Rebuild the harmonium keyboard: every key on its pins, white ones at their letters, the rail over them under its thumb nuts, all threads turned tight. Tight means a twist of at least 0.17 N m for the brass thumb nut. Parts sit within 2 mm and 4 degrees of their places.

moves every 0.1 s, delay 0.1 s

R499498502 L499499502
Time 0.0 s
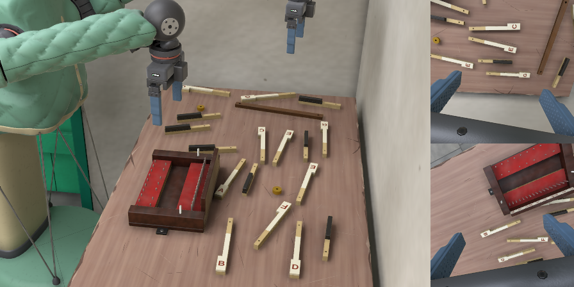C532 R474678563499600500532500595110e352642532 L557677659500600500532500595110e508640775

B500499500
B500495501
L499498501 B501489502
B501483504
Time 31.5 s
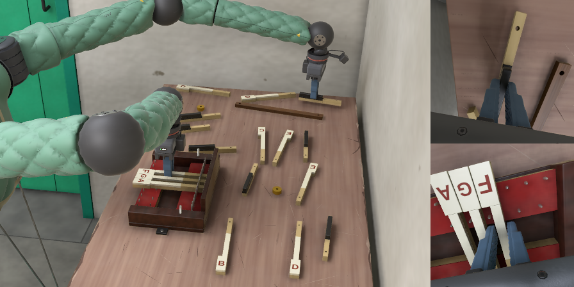C532 R470750603500600500515500599016e451650487 L585748720500600500469500405010e459673733

L481471482
R498497500 L475474475500499501500
R499491499 L469479467500498501500
R500484499500501500508 L464482460e488488510
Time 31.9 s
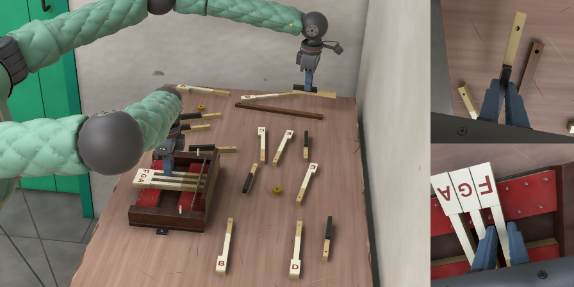C532 R470748604500600500515500599016e451649487 L576738710500600500470500405010e452667739

R501477496500503500500 L460485457500498500500
R502474492500505500500 L459486456
R506476486500508499500 L460488458500498501500
R509479482500511500500 L460490456
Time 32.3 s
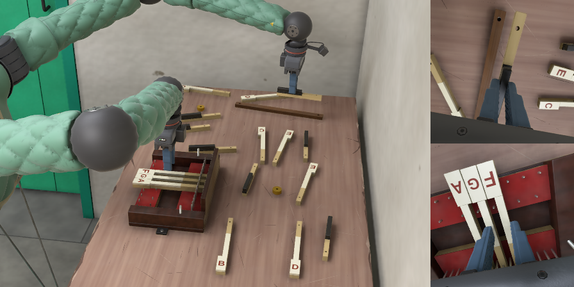C532 R472739601500600500522500598024e447645483 L560733693500600501472501404010e445662746

R512483476500515500500e490494485 L460491457500498501500e497493502
R515486473500518500500e490494483 L459492457e498493500
R516487470500520500500e489496482 L459491456499498501500e500494498
R515489471500520500500e490499483 L460493457e502496497
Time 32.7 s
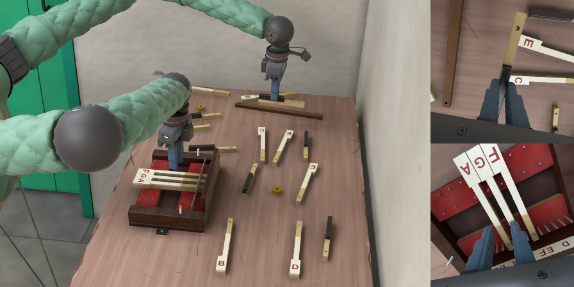C532 R478734591500600500544500590024e442641475 L544730676500600501474500403010e441658749

R516491470500520500500 L460493457500498501500
R515492471500519500500 L460494457
R515494470500519500500 L460494457500498501500
R516495470500519500500 L460494457e508495490
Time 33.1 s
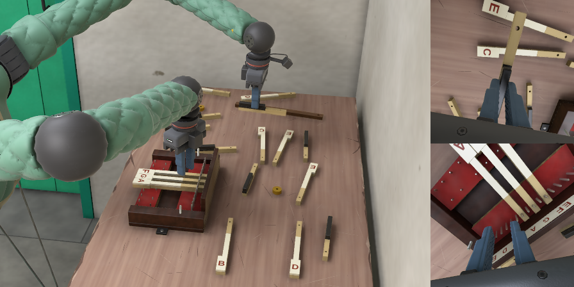C532 R484731579500600500567500574024e436640467 L528728659499600501477501403010e441655749

R516496471500519500500 L460494457e508492489
R515497471500519499500 L460495458500498501500e510491486
R516499470500520499500 L460495457e512493485
R516500470500520500500 L460495457500498501500e513493483
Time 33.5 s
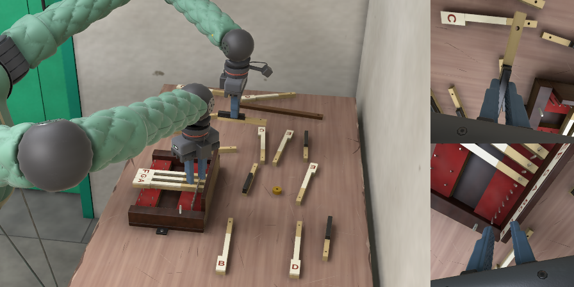C532 R491730567500600500585500553024e432640460 L512727642498600501479501402010e443651745

R515502471500519500500e496503492 L461496457e514492481
R515504471499519500500 L460497458499498500500e514490479
R516506471500519500500 L460497458499498500500
R515510470500520500500 L459497458
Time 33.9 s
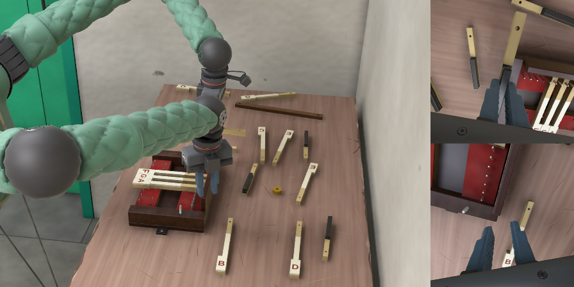C532 R498732555500600500596500528024e428640455 L496726625498600500482500402010e446646738

R516512470500520499500 L460498457500499501500
R515513471500519499500 L461499458500498501500
R513514475500516500500 L466501463e518491470
R511514478500514500500 L470502469
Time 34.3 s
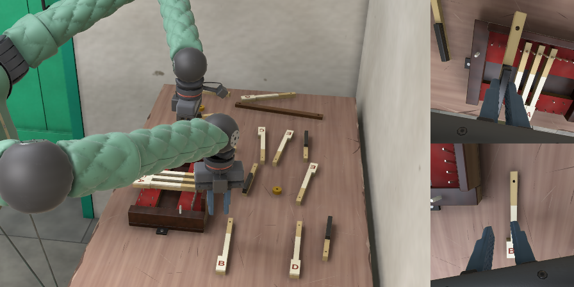C532 R505738543500600500600500501024e426644451 L481726608497600501484500401010e453642727

R508514484500511500500 L477503476500499500500
R506513488500508499500e505509502 L483505483
R503511493499505500500 L489508490
R501508496499503500500 L493511495
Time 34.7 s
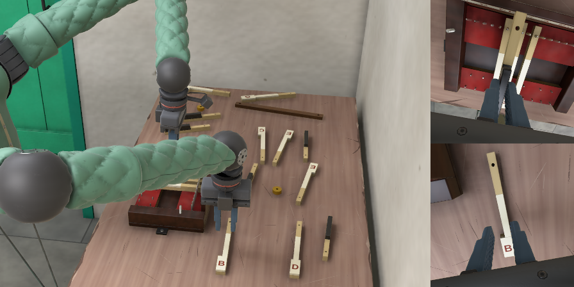C532 R508744538500600500599500489024e426646450 L473729600498600501484501401010e456640721

R500506499 L496512498
R500503500 L498511499
L499508500
R499499500 L499505500
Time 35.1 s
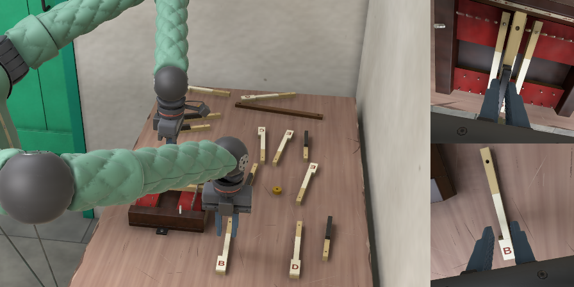C532 R508746537500600500599500487024e427647450 L473734600497600501484500401010e458643719

L499502500
hold
hold
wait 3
R499499502 L500499502e502501498
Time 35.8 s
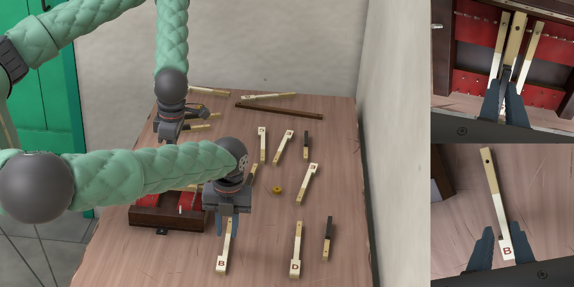C532 R508746537500600500599500487024e427647450 L473735600497600501484500401010e458643719

hold
hold
hold
hold
R499503500 L499501500
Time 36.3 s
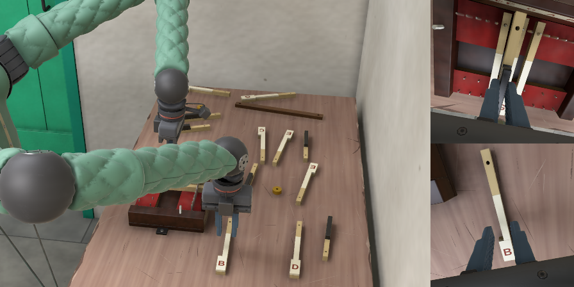C532 R508746538500600500599500487024e427647450 L473735600497600501484500401010e458642719

R499508499 L499503500
R499513499 L499507500500499500500
R499514499 L499508500
R499515500 L499508500
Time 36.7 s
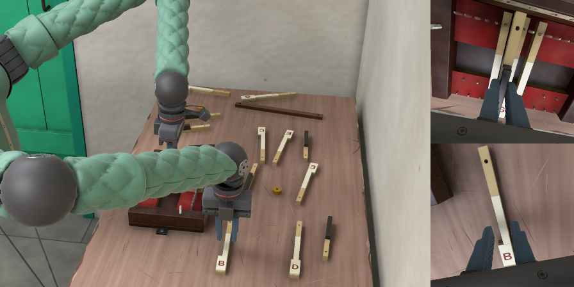C532 R508751537500600500599500488024e428649450 L473738600497600501485500401010e459644719

R499513500 L499507500
R499509500 L499507500
R499506500 L499506500
L499506500
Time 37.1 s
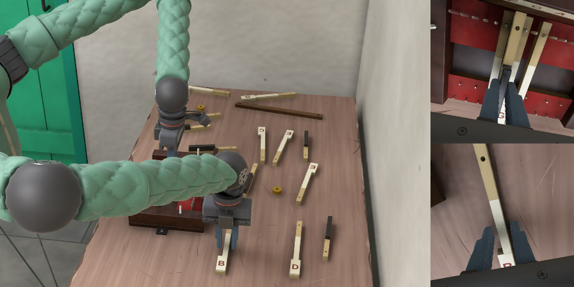C532 R508756537500600500599500487024e429652451 L473741600497600501485500401010e460646718

R499501500501501500483 L499506500
L499506500
L499506500499500499500
L498506500499500498500
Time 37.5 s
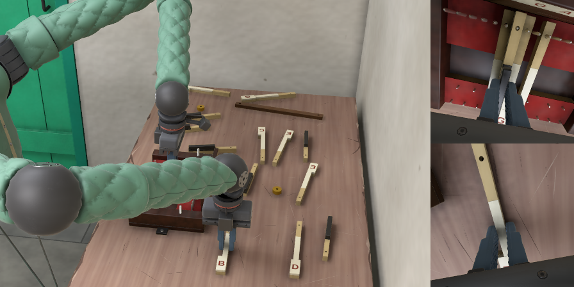C532 R508757537500600500599500487011e429652450 L473744600498600500485500401010e461647718

L498506501
L499504501500500498500
L499503500
Le503501495
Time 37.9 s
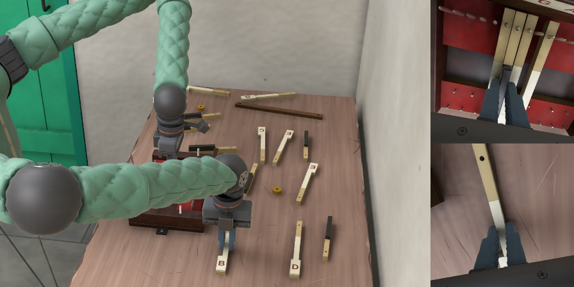C532 R508757537500600500599500487011e429652450 L473747600500600500485500401010e461648718

hold
hold
L499498500500500500510
L499498500500500500505
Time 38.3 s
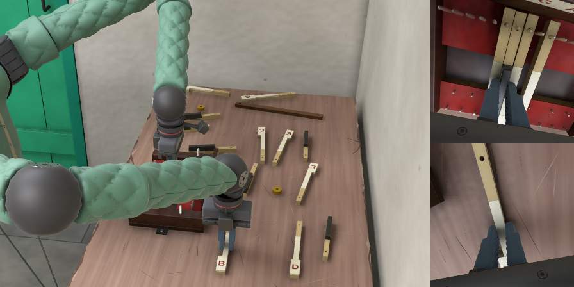C532 R508757537500600500599500487011e429652450 L473747600500600500485500401020e461647718

hold
hold
L499499500
hold
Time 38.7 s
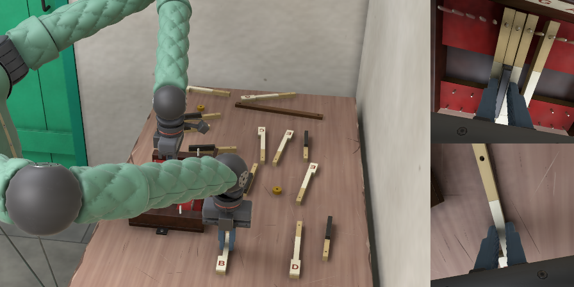C532 R508757537500600500599500487011e429652450 L473747600500600500485500401015e461647718

R499497500 L499498500
R499490500 L499493500
R498482501e501494504 L499487501500501500510
R496473503499502499500 L502483503500503500500
R494468506499505500500 L506482507500505500500
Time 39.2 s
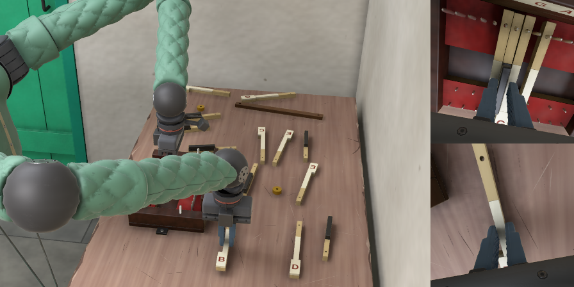C532 R508751538500600500599500486011e428648450 L473743600500600500483500401024e460646719

R491467509500508500500 L511483511500508500500
R489468512500512500500 L516484515500511500500
R486470516500516500500e500483509 L522486519500514500500
R483472520500518500500e501481512 L526487523500517500500
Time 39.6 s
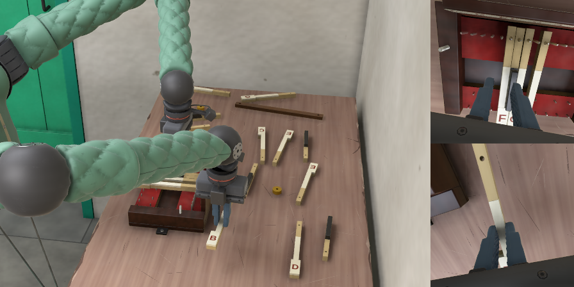C532 R503738542500600500595500469011e425641451 L480737606500600500469500405025e456646725

R481475521500519500500e501482513 L527488524500518500500
R481477521500519501500 L527489524500519500500
R481481520500520501500 L527491524500519499500e494507512
R481485520500520500500 L527493524500519499500
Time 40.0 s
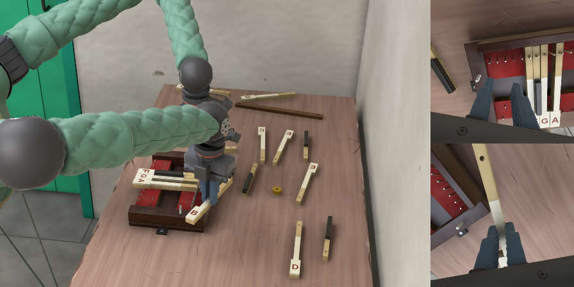C532 R496729551500600499583500444011e424632456 L492733616500600500444499417025e452649733

R481489520500520500500 L527495524500518500500
R481491520500520500500 L527498524500519500500
R481494520501520500500 L528501524501519500500
R481495520501519500500e505489516 L528503523501519499500
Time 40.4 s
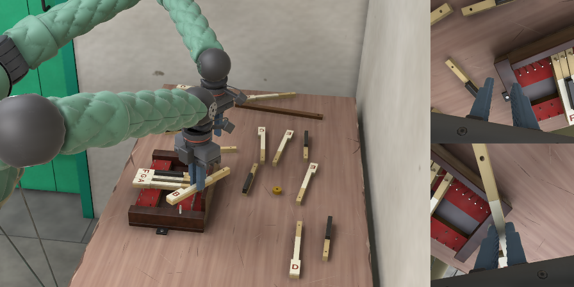C532 R489726560500600499564500423011e424626460 L503732627499600500425499434025e449653738

R481497519500520500500 L528504523500519499500
R481498519500520500500 L527505524500519499500e501510503
R480500520500520500500 L527507525500519500500
R481501520500519501500 L527507523500519500500
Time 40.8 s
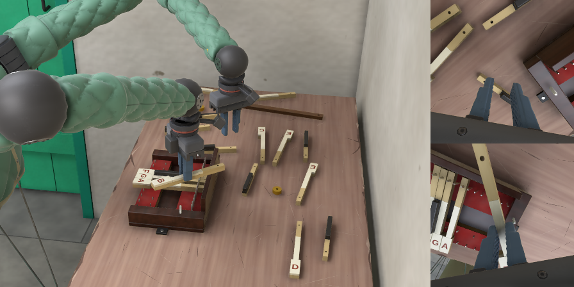C532 R481726568500600499540499408011e424619467 L515735637500600499410499457025e448657742

R481501519500520501500 L528509523500519500500
R481501519501520500500 L527508523501519499500
R480503520501520500500e506489523 L527509524501519499500
R482503519500519500500e507489525 L526507523500518499500
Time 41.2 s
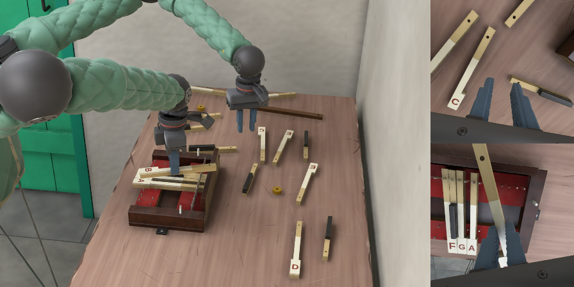C532 R474727576499600500512500401011e425613475 L527739647500600500401500483025e448661743

R483504517500517500500e507492524 L524508521500516500500
R485506514500515500500e508497519 L520508517500514500500
R489507510500511500500e509500516 L515508512500511499500
R492508507501508500500 L511506508500508499500
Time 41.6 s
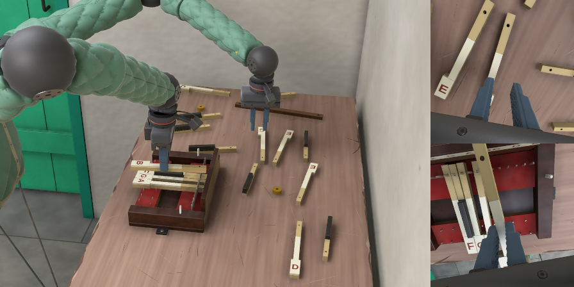C532 R468730583499600500491499400011e426609483 L536743654500600499400500503025e448665743

R494510505501505500500 L506506505501505500500
R496512503500503500500 L503505503501503500500
R498512500 L501504501
R498511500 L499502500
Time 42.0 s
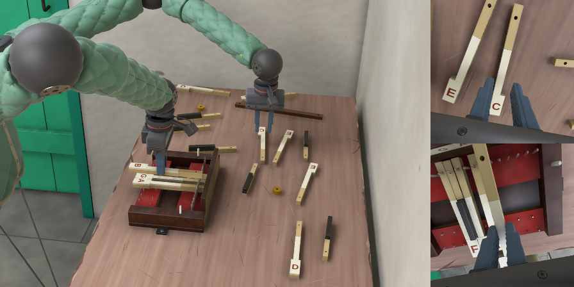C532 R467735584499600500486500401011e428610486 L538746656500600500400499509025e449666743

R498508499
R499504499
R499501499
hold
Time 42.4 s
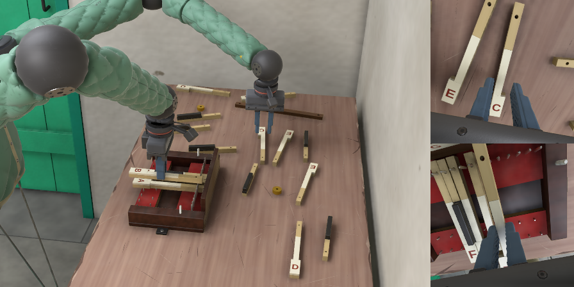C532 R467738584499600500486500401011e430611487 L538747656500600500400500509025e449666743

hold
hold
hold
R499499499
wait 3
R499501498500501500500 L499502498
R499504498 L499506498
R499507498 L499510498e507505493
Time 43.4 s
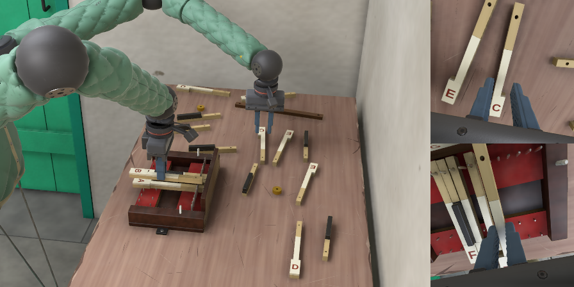C532 R467739584499600500485500401011e430611487 L538748656500600500400500508025e450667743

R499509499 L499512499e506505494
R499509499 L499512499
R499507499 L499511499
R499506499 L499508499
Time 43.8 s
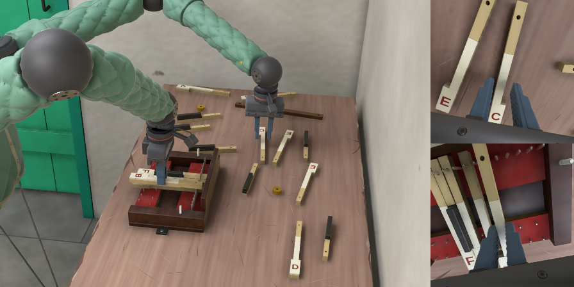C532 R467742584499600500485499401011e432613488 L538753656500600500400500508025e450668742

R498506499 L499505499
R498507499
R499506500 L499499499500500499482
R499506500
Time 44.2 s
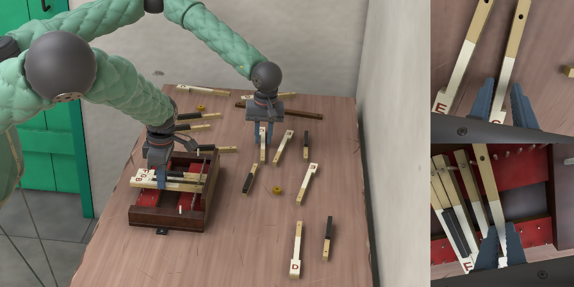C532 R467745584499600500485500401011e433614489 L538755655500600500400500508025e451669742

R499506500
R499506499500501499500
R499505499e506504507
R498503500
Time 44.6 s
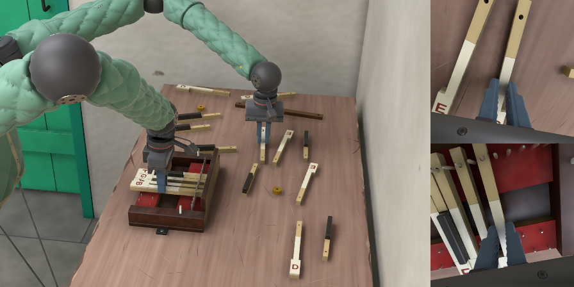C532 R467748584500600500484500401011e434615490 L538755655500600500400500508011e451669742

R498502500500500499500
hold
hold
R499499499500500500510
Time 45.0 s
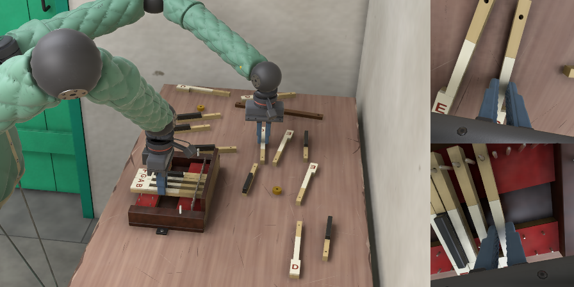C532 R467749584501600500484500401011e434614491 L538755655500600500400500508011e451669742

R499499499500500500505
hold
hold
R499498500
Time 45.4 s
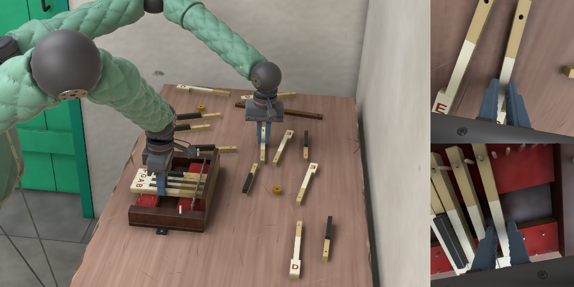C532 R467749584501600499484499401016e434614491 L538755655500600500400500508011e451669742

R499491499
R499484499 L499497500
R503477497500498500500 L498490499
R507474494500495500500 L498481499500499500500
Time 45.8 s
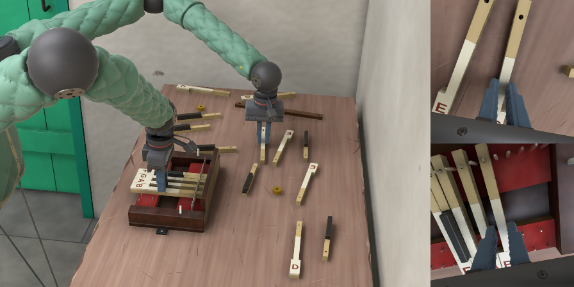C532 R468744584501600499485499401016e432613489 L538754656500600500400500508011e450669742

R515475490500491500500 L495472495500497500500
R521478486500488500500 L491469491500495500500
R527483483500485500500 L486470485500492500500e502488494
R532485481500483500500 L481473480500489500500e503486492
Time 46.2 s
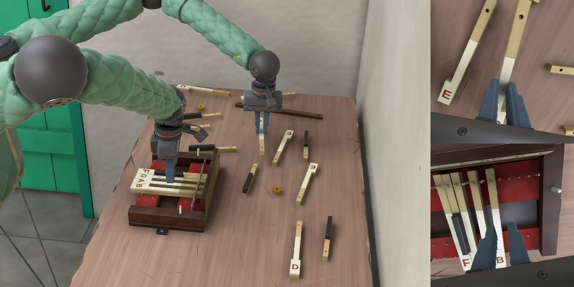C532 R476735579500600500502500400016e429615481 L535743652500600500400500501011e449664743

R534488479500481500500 L475477474500486501500
R535489479500481500500 L470479470500483501500
R536490479500480500500e508521488 L467481466500481500500
R536491479500480500500e509520491 L467482465500481500500
